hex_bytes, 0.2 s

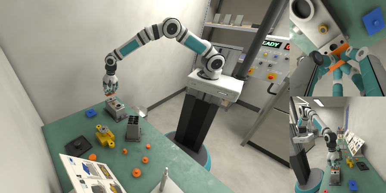R -242 539 837, -15 99 1, -68 -11 72, 7, tips 0 -13 146, 20 -7 145, 6 9 145, -6 9 145, -21 -7 145. Base. Camera 1559, 2 57 82, 100 -4 0

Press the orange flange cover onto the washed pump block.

801801840800800800EB8800800800800800800800800800800800800800800800800800800
